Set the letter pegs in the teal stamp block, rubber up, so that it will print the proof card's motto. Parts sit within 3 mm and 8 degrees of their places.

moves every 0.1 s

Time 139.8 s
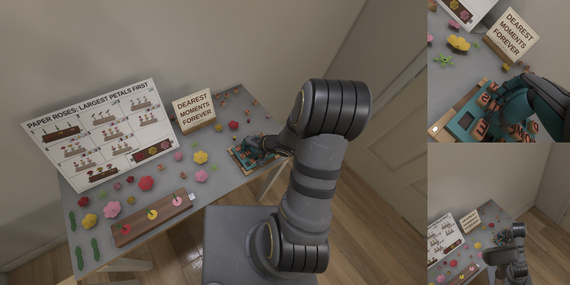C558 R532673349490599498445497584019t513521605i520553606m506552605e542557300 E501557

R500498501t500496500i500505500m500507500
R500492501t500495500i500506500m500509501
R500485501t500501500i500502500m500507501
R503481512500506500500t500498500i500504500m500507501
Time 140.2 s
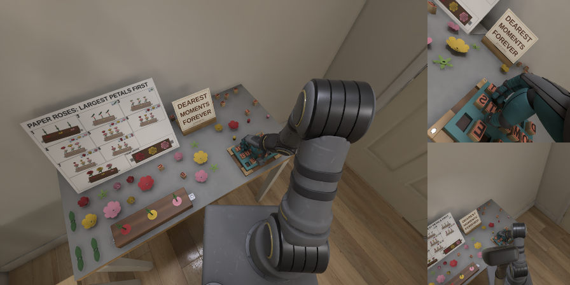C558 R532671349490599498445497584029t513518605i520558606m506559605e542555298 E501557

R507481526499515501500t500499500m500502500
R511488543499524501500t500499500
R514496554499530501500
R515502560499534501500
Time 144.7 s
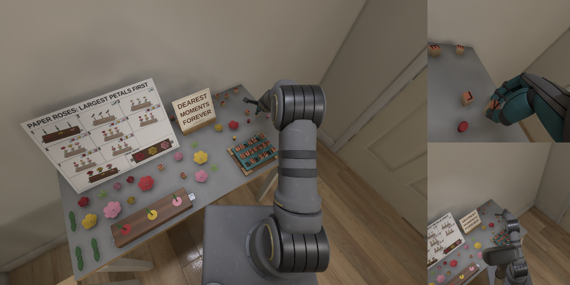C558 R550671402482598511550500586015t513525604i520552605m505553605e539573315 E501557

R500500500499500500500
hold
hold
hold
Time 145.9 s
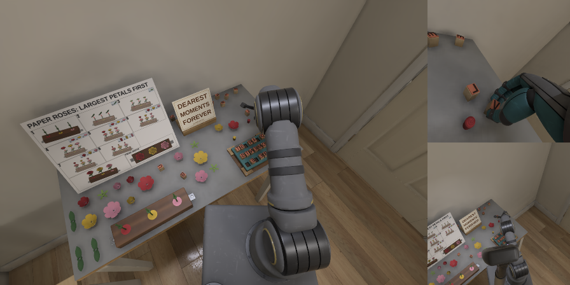C558 R549678402484598512554498584015t512525605i520552605m505553606e532579318 E501557

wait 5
Rt501508498i500496499m500496498
Rt500499500i500499500m500499500
Ri500501500m500501500
Rt500499500i500502500m500502500
Rt500499500i500503500m500503500
Rt500498500i500503500m500503500
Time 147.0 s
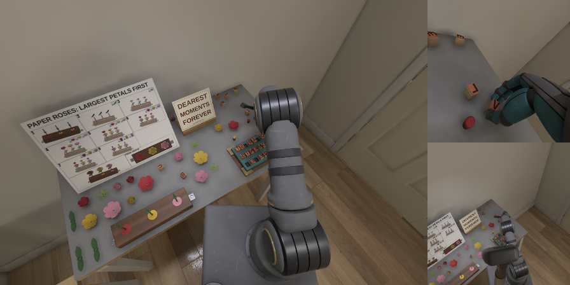C558 R549678402484598512554499584020t512522605i520554606m506555606e532579318 E501557

Rt500495500i500505500m500505500
Rt501497500
Rm500502500
hold
hold
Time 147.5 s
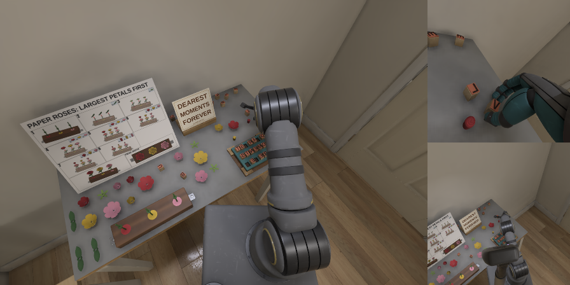C558 R549678402484598512554498584028t512519605i520559606m506560606e532579318 E501557

hold
R500495499
R500486499
R500482500498499497500t500498500i500502500m500502500
R500484500494498492500
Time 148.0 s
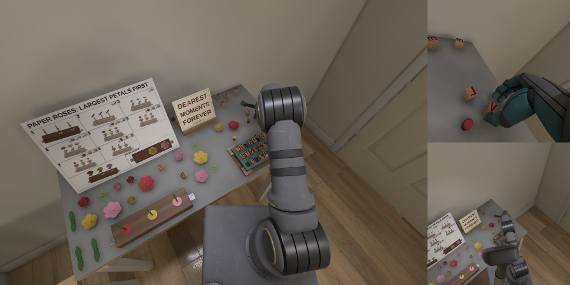C558 R549675402485598511554498584028t512519605i520559606m506560606e533576317 E501557

R499492500491497488500
R498497500491497488500
R498500500493498491500
R499501500
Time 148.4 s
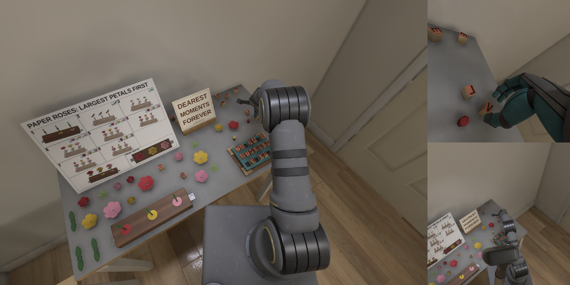C558 R549673401498600501551500586031t512517605i520561606m506562606e534576317 E501557

hold
hold
hold
R501506500500498500500
R501512501500496500500t500505500i500496500m500496500
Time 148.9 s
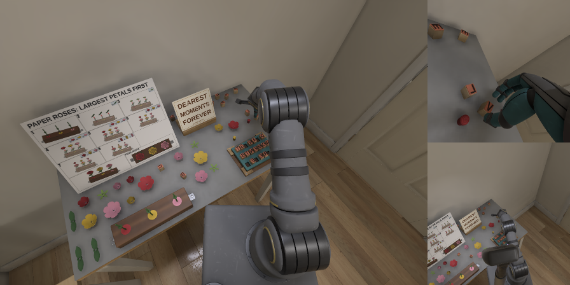C558 R549674401500600500550500586031t512517605i520561606m506562606e534576317 E501557

R501514501t500507500i500494500m500494500
R501511501i500494500m500494500
R501506501t500506500i500494500m500494500
Rt500505500i500494500m500494500
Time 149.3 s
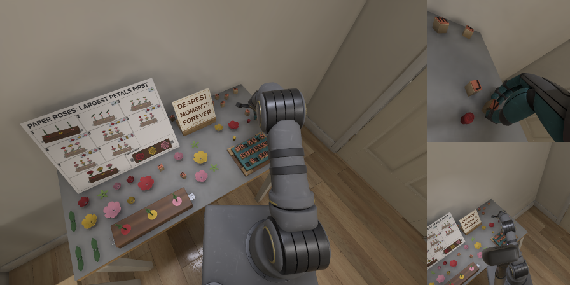C558 R549678402500600500548500588019t512524605i520555606m506555606e533579319 E501557

Rt500501500i500498500
R501499499t501506498i499497499m500497498
R500492499t501512496i499495498m499496497
R500482498500498500500t502516495i499493498m499494497
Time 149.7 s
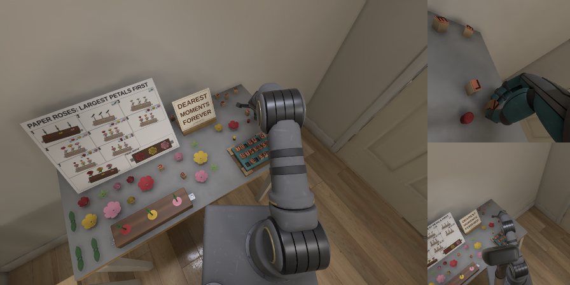C558 R549678402500600500548500588016t513524605i520553606m506553605e533579319 E501557

R499473490501491501500
R498470477503482501500i499492498
R496474459504473503500m500493497
R494480444505467504500i499492497e506460465
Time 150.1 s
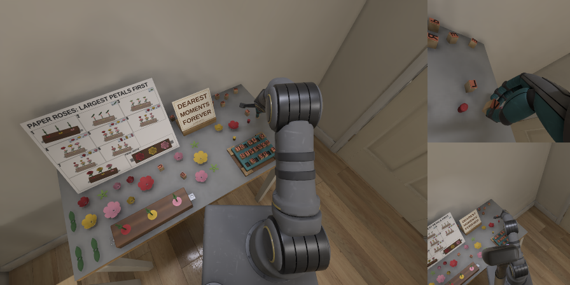C558 R548668395498600503531498595015t513525604i520553606m505553605e536568311 E501557

R494488434504464505500e507466466
R492494429504464506500e510473469
R492498427504466506500e516479474
R493499428504468507500e517483477
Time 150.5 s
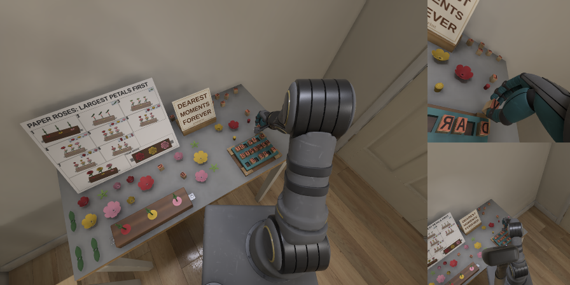C558 R546664371491599507488492599015t513525605i520553605m506553605e539557300 E501557

R494499431503471506500
R494501436502474506500
R495503447502480505500
R496505461501486504500
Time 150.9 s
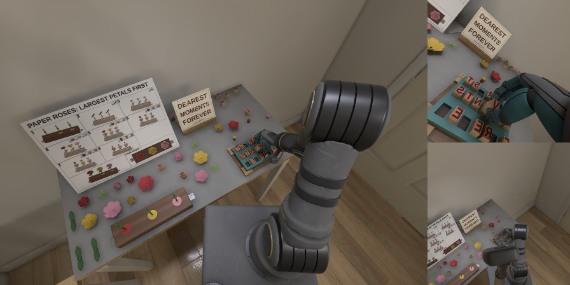C558 R543664348483598507458486590015t513525605i520553605m506553605e543553294 E501557

R498505478500492503500
R499503491
hold
hold
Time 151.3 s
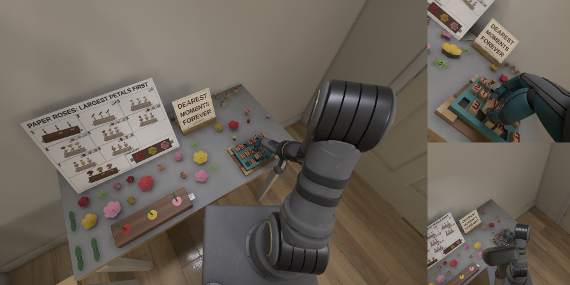C558 R542666343480598506452485587015t513525605i520553605m506553605e545553294 E501557

R501506500499501501500
R501512500498502502500
R500515500
R500513500
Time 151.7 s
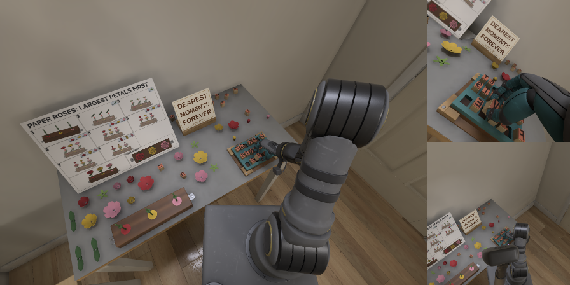C558 R542669343478597505454486588015t513525605i520553605m506553605e546556298 E501557

R500509500
R500506500
R502503500
R503501500500500499500
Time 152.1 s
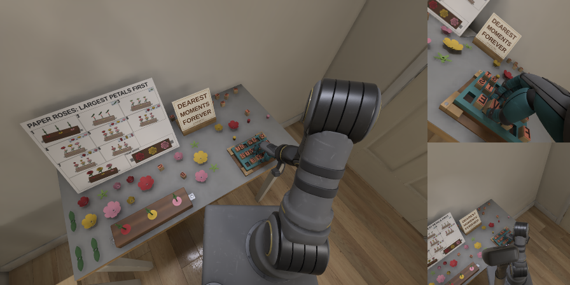C558 R542672342478597505454486588015t513525605i520553605m506553605e546557300 E501557

R502500500499500496500
R500501501498500492500
R497502501497500488500
R496503501496500486500
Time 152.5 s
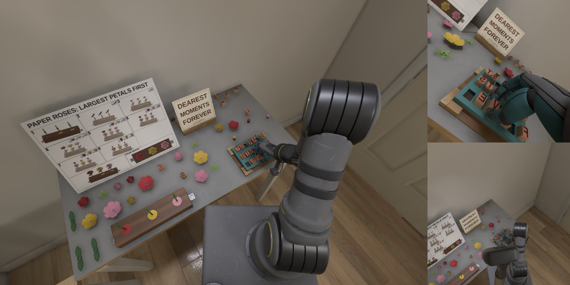C558 R543672343486599503453491588015t513525604i521553605m506553605e544556299 E501557

R496503500497500488500
R497504500497500491500
R498503500
hold
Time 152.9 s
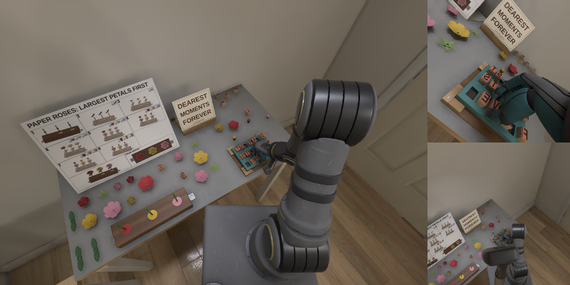C558 R542673343498600499453500588015t513525604i521553605m506553605e541554297 E501557

hold
Rt500511497i499494499m500496499
R500500500t500504499i500498499m500498499
Rt500499500i500501500m500501500
Rt500499500i500501500m500501500
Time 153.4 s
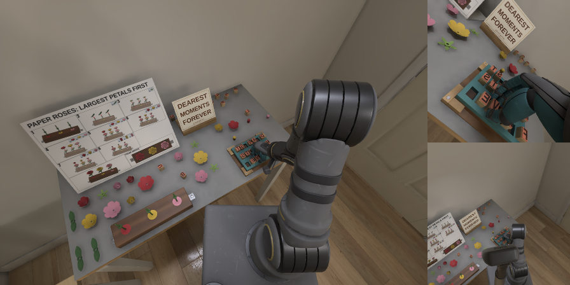C558 R542673343498600499453500588017t512524605i521553605m506553605e541554296 E501557

R500499501t500498500i500502500m500502500
R500497501t500498500i500503500m500503500
R501491501t500496500i500505500m500506500
R499485502t500498500i500502500m500504500
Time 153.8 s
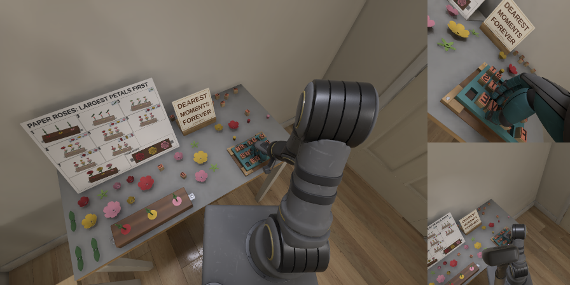C558 R542672343498600499453500588023t512521605i521557605m506557605e541554295 E501557

R488483507501498500500t500496500i500504500m500505500
R475485514501495500500i499503500
R461490521501491499500
R452493525501489499500
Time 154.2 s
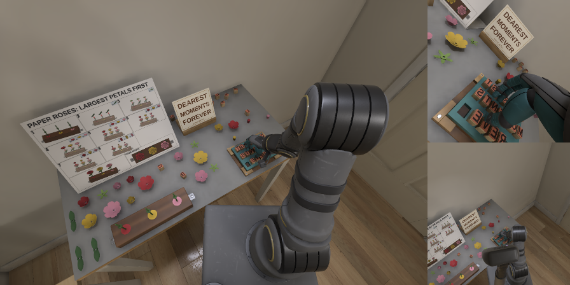C558 R534667347499600500448500586031t512518605i520561606m506561605e539551291 E501557

R447497526501487498500
R446500525501486498500
R448502523501485498500
R452502521501486499500
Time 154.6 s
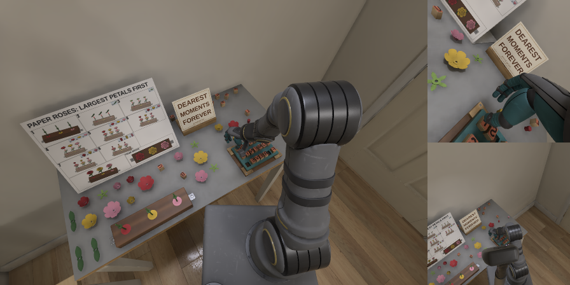C558 R515666356502600501435501576031t512518605i520561606m506561605e533554295 E501557

R461502517501489499500
R471501513501492499500
R484500507
R493499503501498500500
